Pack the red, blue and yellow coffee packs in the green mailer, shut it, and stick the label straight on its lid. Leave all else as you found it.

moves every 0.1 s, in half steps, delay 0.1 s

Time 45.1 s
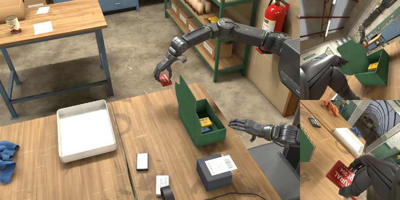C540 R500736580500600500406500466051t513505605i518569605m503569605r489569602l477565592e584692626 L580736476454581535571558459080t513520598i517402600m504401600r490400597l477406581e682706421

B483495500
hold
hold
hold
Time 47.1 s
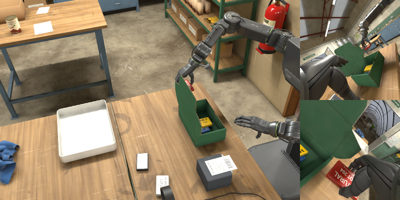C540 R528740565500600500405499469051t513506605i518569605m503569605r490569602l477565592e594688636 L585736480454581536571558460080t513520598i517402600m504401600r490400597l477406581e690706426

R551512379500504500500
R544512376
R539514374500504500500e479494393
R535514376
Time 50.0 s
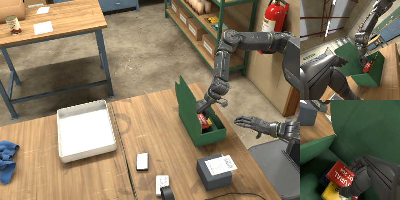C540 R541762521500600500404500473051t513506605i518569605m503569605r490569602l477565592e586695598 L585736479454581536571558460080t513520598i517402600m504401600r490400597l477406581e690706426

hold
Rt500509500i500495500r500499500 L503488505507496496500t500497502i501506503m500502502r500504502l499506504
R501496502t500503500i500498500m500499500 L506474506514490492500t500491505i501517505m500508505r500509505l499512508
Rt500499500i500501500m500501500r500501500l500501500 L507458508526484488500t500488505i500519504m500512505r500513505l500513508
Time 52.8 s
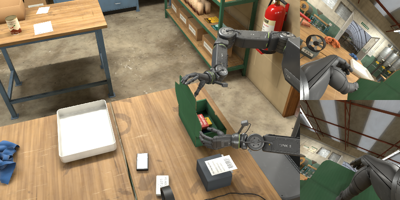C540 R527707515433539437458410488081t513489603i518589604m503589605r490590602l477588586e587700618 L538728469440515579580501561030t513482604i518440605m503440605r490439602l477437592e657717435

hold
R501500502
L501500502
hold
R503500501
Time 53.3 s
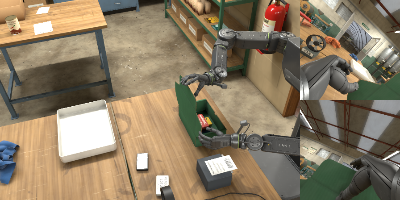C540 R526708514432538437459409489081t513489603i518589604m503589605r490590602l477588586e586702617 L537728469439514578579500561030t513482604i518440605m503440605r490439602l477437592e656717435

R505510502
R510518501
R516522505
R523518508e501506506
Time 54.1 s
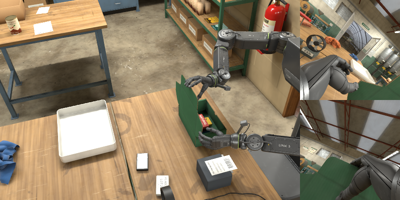C540 R532712516432538437459409489081t513489603i518589604m503589605r490590602l477589585e587704619 L538728469439514578579501561030t513482604i518440605m503440605r490439602l477437592e656718435

R533508510l499498501e503500514
R533508510
R533510510l499497502
R533510510l500495503
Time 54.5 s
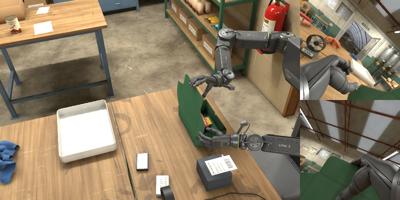C540 R537713517432538437459409488081t513489603i518591604m503589605r490590602l477590584e587704621 L538728469439514578579501561030t513482604i518440605m503440605r490439602l477437592e656718435

R533514510l500495503
R532518512l499496503
R533524510i499497501l499496503
R531532511e502516508
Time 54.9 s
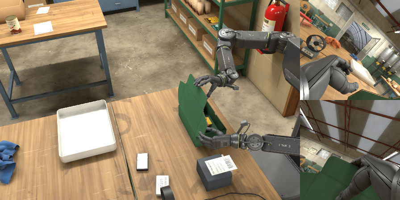C540 R542714519432538437460409488081t513489603i518591603m503589605r490591602l477591584e588705623 L538728469439514578579501561030t513482604i518440605m503440605r490439602l477437592e656718435

R531542511i499496502l498494504e502520508
R528552514i499494502r499499501l498492505e503526510
R522566515r499497501l497492505e503530510
R510576515i499491503r499496502l497490506
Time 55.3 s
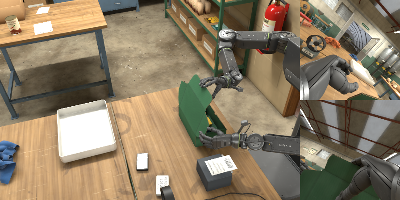C540 R548719521431537437461408488081t513489603i518593603m503589605r490592601l478592583e588707625 L538727469439514578579501561030t513482604i518440605m503440605r490439602l477437592e656718435

R499576512l497491505
R498570508i499496501r500501500l497494503
R493562504i499499500r500501499
R486556499i499502499e501528488
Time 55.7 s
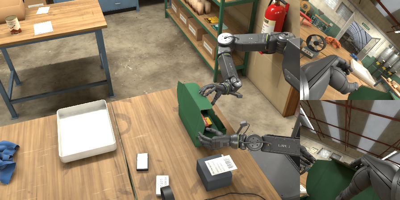C540 R549731522432538437460409488081t513489603i518583606m503589605r490591602l476583588e588714625 L537728469439514578579500561030t513482604i518440605m503440605r490439602l477437592e656718435

R486540499i499504499r500499500l498499501
Ri499505498l498500500
Ri500506498r499497501
Rr499496502
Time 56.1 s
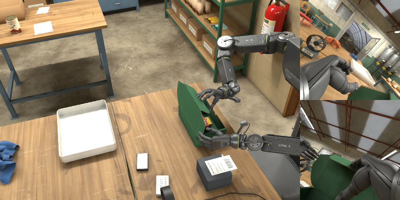C540 R547736521432538437460409488081t513489603i517585605m504592605r490593601l474583589e589717624 L538728469439514578579501561030t513482604i518440605m503440605r490439602l477437592e656718435

Ri501504499m500497500r499495502l499502499
Rr499495502l499503498
R501488502t500510501i501495500m500493500r499491501l502493503
R506464503t500516502i500488501m500488501r499486501l502488503
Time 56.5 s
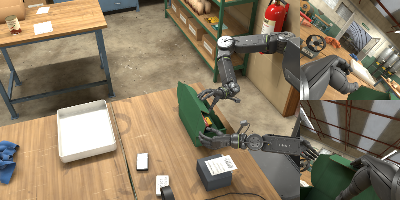C540 R547736522432538437460409488081t513489603i518589604m504590605r490593601l475583589e589717624 L538728469439514578579501561030t513482604i518440605m503440605r490439602l477437592e656718435

R516436509498498496500t500516501i500487501m500487501r500486501l502488502e501466518
R529414521495498496500t500512500i500488500m500488500r500487500l501489501e504452532
R533424539489496488500t500511500i500489500m500489500r500502500l500501500
R527456563481494478500t500512500i500490500m500488500
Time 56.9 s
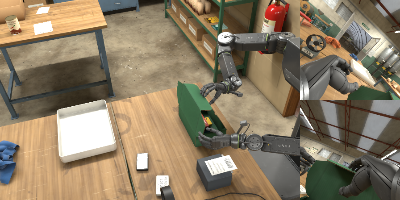C540 R550727523433539436458410489054t513507605i518572606m504575605r490576602l477570592e589713626 L537728469439514578579500561030t513482604i518440605m503440605r490439602l477437592e656718435

R519492581474492469500t500505500i500490500m500488500
R513514591472492465500t500503500i500495500m500503500e544512594
R507518592469492464500t500503500i500496500e549512591
R496516589471492463500t500503499m500498499l500499500e552506583
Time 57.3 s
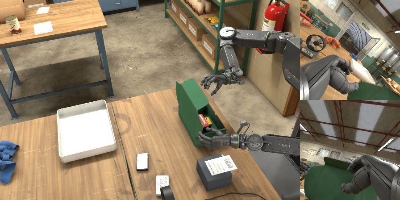C540 R553725536443540428444417499037t513515605i518562606m504567606r489583602l477574591e594712639 L538728469439514578579500561030t513482604i518440605m503440605r490439602l477437592e656718435

R479510587470490462500t500501500m500496500r500498500l500497500e554500580
R456502583472490461500t500501500m500495500r500493500l500491500e551492570
R432492580472492461500m500495500r500488500l500494500e544490556
R408482575474492460500t500502500i500498500m500499500r500486500l500493500e535502540
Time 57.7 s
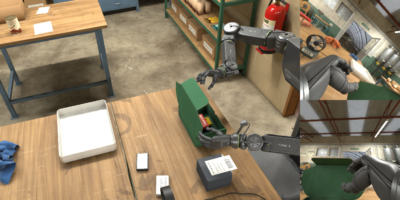C540 R549726549455538419427432508033t513517605i518561606m504565606r489579602l477568592e603712653 L538728469439514578579501561030t513482604i518440605m503440605r490439602l477437592e656718435

R397480567474492460500t500507499i500496499m500498499r500485500e520510521
R395480559475492459500t500499500i500499500m500499500r500499500e507516505
R402486551475492461500t500499500i500502500m500497500r500494500e496520493
R411492541474492460500e490522485
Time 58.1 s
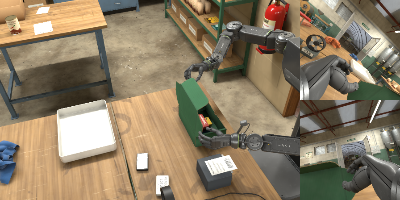C540 R533723560468535412413453513028t513520604i518558605m504562605r489567602l477563592e607712658 L537728469439514578579501561030t513482604i518440605m503440605r490439602l477437592e656718435

R421502531472492461500t500499500
R430510522472492461500
R439516513473492462500
R447520506473492462500
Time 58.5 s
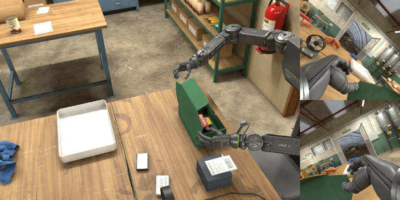C540 R520724565480526406404476514030t513518604i518561605m504560605r489562602l477563592e605715655 L537728469439514578579501561030t513482604i518440605m503440605r490439602l477437592e656718435

R457522500477492465500
R466520500479494470500
R477512499487496480500e480492475
R488506499492500489500e487494484
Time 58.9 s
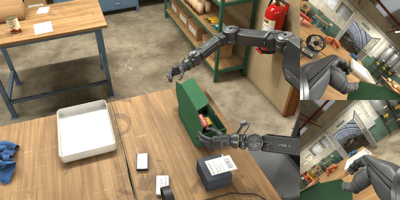C540 R513727565489516402401497511030t513518604i518561605m504560605r489562602l477563592e601715650 L537728469439514578579500561030t513482604i518440605m503440605r490439602l477437592e656718435

hold
hold
hold
R503500501
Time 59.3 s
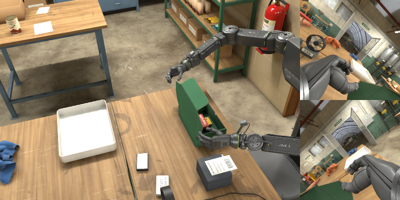C540 R512728565489514402401500511030t513518604i518561605m504560605r489562602l477563592e600714649 L538728469439514578579501561030t513482604i518440605m503440605r490439602l477437592e656718435

hold
R504500498t500502500i500497500m500497500r500497500l500497500 L502498504t500498500i500503500m500502500r500503500l500503500
R508498485t500504500i500495500m500495500r500494500l500495500 L506500515502498499500t500496500i500505500m500504500r500505500l500505500
R512498468t500504500i500495500l500495500 L506500528502496499500m500504500r500505500
R515498456t500504500i500494500m500495500r500494500l500495500 L502500542t500496500i500505500m500504500r500505500l500505500
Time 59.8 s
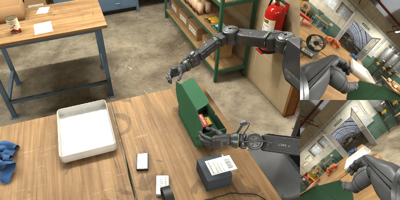C540 R512728564489514402401500511024t513521604i518557605m504557605r489558602l477560592e600714649 L538728470439514578579500562025t513480604i518443605m503442605r490442602l477440592e656718435

R518498449t500504500i500494500m500495500r500494500l500495500 L496498548t500497500i500505500m500504500r500505500l500505500
R517498452t500504500i500494500m500495500r500494500l500495500 L489498551t500497500i500505500m500504500r500505500l500506500
R516500455500502500500t500504500i500494500m500495500r500494500l500495500 L489498551501498502500t500497500i500505500m500505500r500505500l500506500e473524521
R519500467498510501500t500504500i500495500m500495500l500495500e500538487 L497498540501492502500t500497500i500505500m500505500r500505500l500506500e486542521
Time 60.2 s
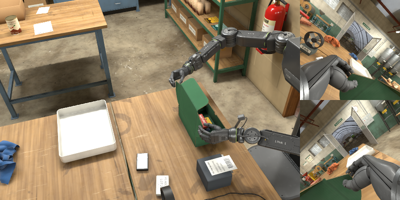C540 R514728556489514402401500511013t513525604i518551606m504551605r489551603l477554592e598716646 L537728478438514577578500563016t513476604i518449605m503447605r490448602l476447592e654723437

R520502482498520501500t500504500l500496500e511562494 L508500527502482504500t500496500i500505500m500505500r500505500e496558522
R527500495496532500500t500504500l500501500e520586496 L517502518503468505500i500505500m500505500r500505500l501500500e505580529
R530500500494540501500t500505499i500496499r500496500l500499500e526600488 L522502515506458506500t499496500i500506500m500505500r500505500e505588538
R531502499490546503500t501514495i499491497m500497498r500494500e529614473 L525502516507454508500t499496500m500505500r500501500
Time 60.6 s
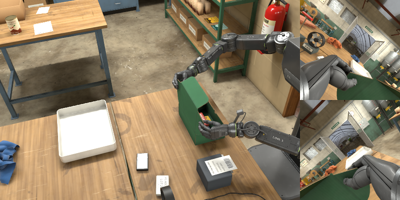C540 R517728552478513403403500523005t513529605i518546606m504547605r489547603l477552592e599724645 L537728482430513570571500571006t513473604i518454606m503453605r490453603l477450592e653731441

R531502499488548507500t502521490i499488494m500495497r501493498e532624453 L526502518508452511500t500499500m500503500r500502499l500501500
R534504495484550509500t502517493i499492496r501495498e537632434 L526502522509452516500t501490497i499507497m500501499r500503499e493600575
R535504493482548510500t502514494i500492497m500496499r501494497l500497499e540628419 L524504528510452518500t503479491i499513494m500503497r500504498l500502499e490604594
R538506486479548511500i500491497e547626397 L523504533511454521500t504472486i498516491m500505496r501504498l500503499e490610617
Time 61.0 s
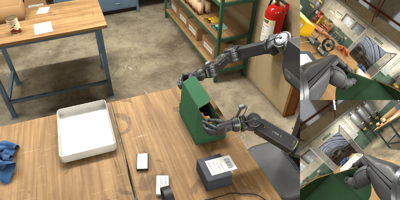C540 R521728552453506412412499547000t513533603i517543604m504545604r489546603l477551592e604742640 L541728484413506550550501587001t512471604i518457605m503456605r489455603l477449592e654746448

R539508479477546512500t502513495e557622378 L520506537511456524500t504475487i498514493m501506496r501505498e489604635
R537508468475544516500t501512496r501495498l500499500e564614358 L515508544510458527500t504476489i497515493m501507497
R535510460477542517500t501509497i499493497m500497499r501496498e569596349 L510508552509460525500t503478490i497516493m501508497r501504498
R528508451481532515500t500507498i499494498 L498506556507468521500i497517492
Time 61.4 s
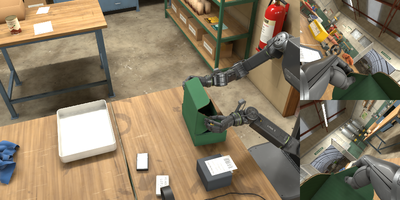C540 R526729550432492427427499568000t513533603i518544605m504545605r489545603l477550592e613762623 L543729489404492527527501596000t513467603i518457605m504456604r490456602l477452591e653762467

R520508444488524511500t500505499i500495498m500498499r500497499 L489504556504478516500t504476488m500507497
R513504452t499502499i500495498m500498499r500497499 L488502545r500501500
R506502465496504505500t499500500i500495498r500497499 L490500533501498506500
Ri499495498m500497499 Lt503476488m500512494
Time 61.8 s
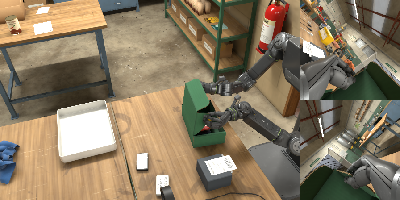C540 R529729545423484438437500578002t513533603i518547606m503549606r489548604l477549592e620770606 L543730495402484512512500599002t513468603i519455606m504452606r490454602l477452591e649767482

R504500482t501504499i499493498 Lt503475487i497519491m500511495
Rt501507498i499491497m500494498
Rt501508497
R507500483 L495498516
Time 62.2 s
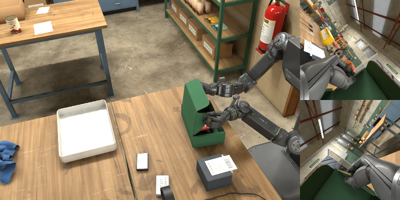C540 R529730545423483439438500578003t513534603i518548607m503550606r489549604l477549592e620770604 L542730495402483511511500599002t513468603i518454606m505452605r490453603l477452591e648767483

R511500483t501506498 L491496516
R517500482t501505498 L486496517
R520498482 L484496518
R519498481 L486496517
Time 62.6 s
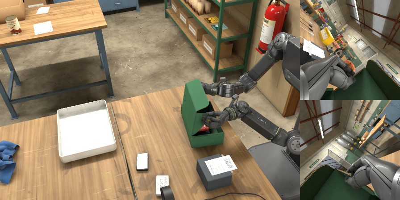C540 R530730545423483439438500579003t513535603i518549607m503551607r489550604l477549592e621771604 L541730495402483511511500599002t513467603i518454607m505451605r490453603l477452591e648767484

L486496517
Rt501507498i499489496m500491497 L489496517
Ri499488496
hold
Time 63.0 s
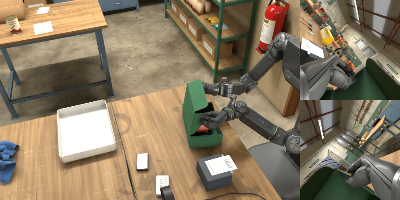C540 R531730544422483439438500579003t512535603i517549607m503551607r489551604l477549592e622771604 L539730495402483510510500599002t513467603i518453607m505451606r490452603l477452591e646766485

hold
R496498480t501505498i500489496m501491497 L506496519
R487498475t501504498m501492497 L516496521
R479498473t501503499i500490497 L522496524
R476498472t501504498 L525496525
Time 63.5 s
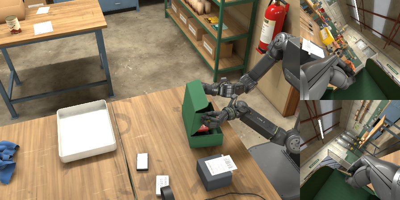C540 R530730544422483439438500579003t513535603i518549607m503551607r489551604l477549592e621771603 L541730496402483510510500599003t513467603i518453607m505450606r490451604l477452591e647767485

Rt501507498i499488496m500491497r501493497 L518498524
R493498479t501508497
Ri499487495
Rt501506497
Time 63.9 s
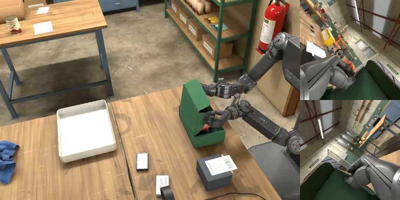C540 R527730543422483439438500579003t513536602i518550607m503552607r489551604l477549592e619770602 L544730496402483510510500600004t513468603i518452607m505449606r490450604l477452591e649768485

hold
L496496518
Rt501509497i499486495m500490496r501493497
R511500483500496500500t502512496i499485495m500489496 L502500521500512500500
R525506487501500497500t502512495i498484494 L515508524499512498500
R539514488504502495500i498484494r501494497e515510499 L527518524500514496500
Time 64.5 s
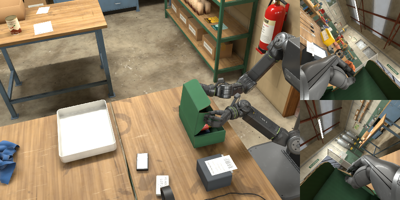C540 R527730543422483439439500579002t513536602i519550607m503552607r489551604l477549592e619770601 L544730497402484510510500599004t513468603i518452607m505449606r490450604l477452591e649768485

R547520490505502493500t501508496i499485494 L535526527501514493500
R547524495506502490500t501506497i500486495m501489496r501494498 L536532524499512489500e533514482
R546528496506500490500t501505498i499486495r500496498 L534536520498510488500
R541530500508498489500m501490496 L532538512497508486500
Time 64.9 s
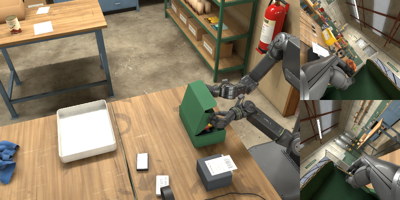C540 R533732544419487442442500581003t513537602i520551607m503553608r489551603l477549592e623772602 L550733498402487512512500599005t511467603i519451607m505448607r489451604l477452591e654771484

R538534507509498488500 L530538502498506483500
R532534512509498486500r500498499 L527536495498506483500e538516498
R526532518509498486500 L524532485498504483500e537516501
R518526516t500507497i497488496m500494497r501500500 L517524486m499510495
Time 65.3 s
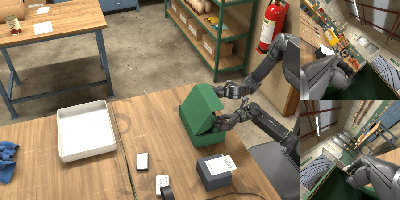C540 R539737546418495443443500582002t513536602i520550607m503550607r489549602l477549592e628775604 L555740497401494513513500599001t510466602i519452607m505452606r490455602l477452591e660773482

Rt500508497i498490497m500496498r501499500 L511514492498504492500
R506508503 Lt508476488i498518492m499507497
R503504501502498499500i499493498m500498500
R502502499t499508497i499494498
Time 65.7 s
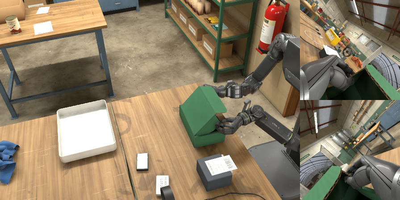C540 R541741548418499443443500582001t514533603i518546606m503547605r490548602l477549592e630775607 L557743495401499514514500599000t509467603i518456606m504454605r490455603l477452591e664775482

Rm500499500
Rt498506498i500495498
Rt498504499i500497499 Lt508479490i499515494m501505498
Rt499501500i500499500m500499500 Lt507484493i499512495m501504498r500502499
Rt501500500i499500500m500501500r500501500l500501500 Lt507488495i499510496m500502499r500501499
Rt500499500i499501500r500502500l500502500 Lt506491497i499509497
Rt500498500i500502500m500502500r500503500l500503500 Lt505493498i500508498m500501500r500501500l500499500
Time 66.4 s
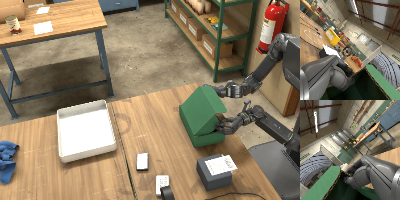C540 R541741548418500442442500582003t514532604i518547606m503548606r490548602l477549592e630775607 L557743495401500514514500599000t510467603i517455606m503454606r490454602l477452591e664775482

Rt500498500i500502500m500503500r500503500l500503500 Lt504494498i500507497r499500500
Rt500494500i500507499m500507500r500506500l500506500 Lt503494499
Rt499493500i500509499m500507499l500506500 Lt502495499i499506498r500501499
Ri500507499m500505499 Li499504499l500499500
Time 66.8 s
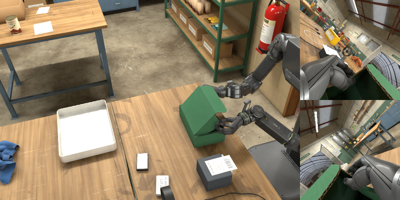C540 R541741548418500442442500582012t514528604i518552606m503553606r490553602l477555592e630775607 L557743495401500514514500599001t511469604i518457606m504454606r489455602l477451591e664775481

Ri500503500m500502500 Lt502495498i500503499m500502499r501501500
R505498502 Li500502499
R521498509t499499501i500499500 Lt501495498i500502499
R537496518m500499500e520508524 Ll500499500
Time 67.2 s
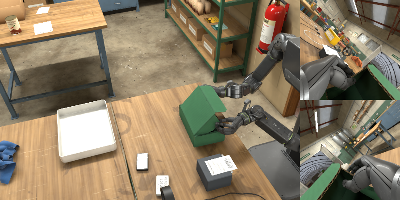C540 R541741548419500442442500581020t513524604i518557606m503556606r490555602l477558592e630775607 L557743496401500514514500599001t512470604i518457606m504455605r490456602l477450591e664775481

R552494529e528510535 Lt501495499
R553492539
R538490561502496499500
R516484576504492500500 Ll500499500
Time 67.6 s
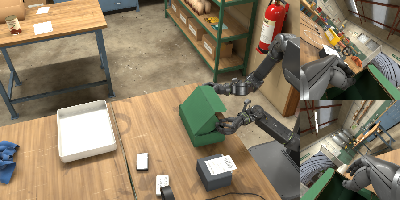C540 R549740553419500442442500581020t513523605i518556605m503556606r490555602l477558592e634777612 L557743496401500515515500599001t512470604i518457606m504455605r490456602l477449591e664775481

R487478559513482502500e482474589 Lt500495498
R462474530522472502500e454458584
R446472502527466504500e433444573
R441472488530464502500e425434563
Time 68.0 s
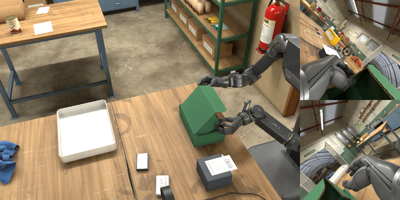C540 R546737561425505434433493574020t513523605i518556605m503555606r490555602l477558592e633774625 L557743496401500515515500599001t511470604i518457606m504455605r490456602l477448591e664775481

R441472484530462502500
R446472484532462501500
R449476486532462501500
R455478488533462503500
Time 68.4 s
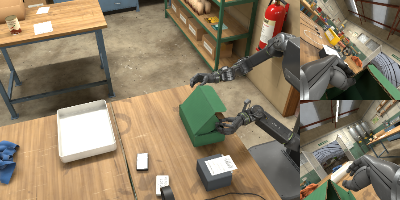C540 R537734558441517421420481556020t513523605i518556605m503555606r490555602l477558592e621763635 L557743496401500515515500599001t511470604i518457606m504455605r490456602l477448591e664775481

R459480492535462502500
R464482492535464502500
R468482495534464500500
R469484494534466500500
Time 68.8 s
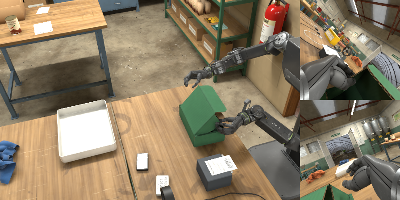C540 R531731556458532415410472534020t513523605i518556605m503555606r490555602l477558592e612749643 L557743496401500514514500599001t511470604i518457606m504455605r490456602l477448591e664775481

R470484496536466499500
R471486493537466501500
R471486488537464501500
R473488483535464502500
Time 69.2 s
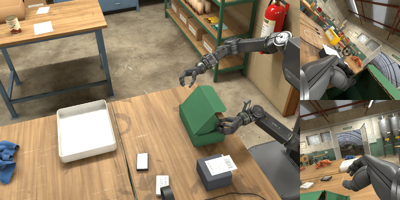C540 R526730554475549417406468510020t513523605i518556605m503555606r490555602l477558592e605733648 L557743496401500514514500599001t511470604i518457606m504455605r490456602l477448591e664775481

R476490472535466502500
R482494462535466502500
R487500446536466503500
R491504430536464503500
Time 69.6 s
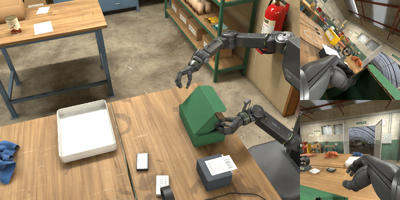C540 R523729550490565424407468484020t513523605i518556605m503555606r490555602l477558592e598719645 L557743496401500514514500599001t511470604i518457606m504455605r490456602l477448591e664775481

R499512410536464503500
R506518392534464504500e453478391
R511524378534464504500e459484379
R513528373532466505500e464484367
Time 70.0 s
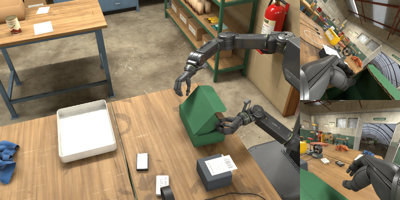C540 R522732536503578438413472460020t513523605i518556605m503555606r490555602l477558592e591714632 L557743496401500514514500599001t511470604i518457606m504455605r490456602l477448591e664775481

R519528383530470504500
R524530405525476505500
R531530444515484503500
R535528477508492502500
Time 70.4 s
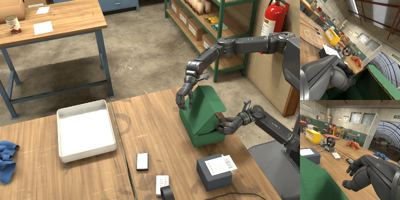C540 R525738518511588453422478441020t513523605i518556605m503555606r490555602l477558592e586711612 L557743496401500514514500599001t511470604i518457606m504456605r490456602l477448591e664775482

R528522496
hold
hold
Rt500499500
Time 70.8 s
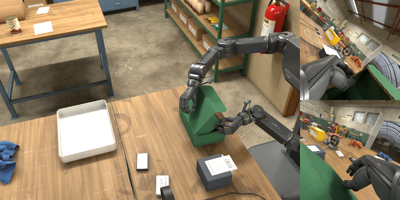C540 R529741516511589455423479439019t512524605i518556605m503555606r490555602l477558592e586712611 L557743496401500514514500599001t511470604i518457606m504456605r490456602l477448591e664775481

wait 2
R502500504t500498500 Lt500498500i500501500
R501498506t500497500 Lt500501500i500499500m500501500
L504498500m500499500r500499500l500499500
L509498500t500501500i500499501m500498500r500498500l500498500
Rt500497500 L525496500t500502500i500498501m500497500r500497500l500497500
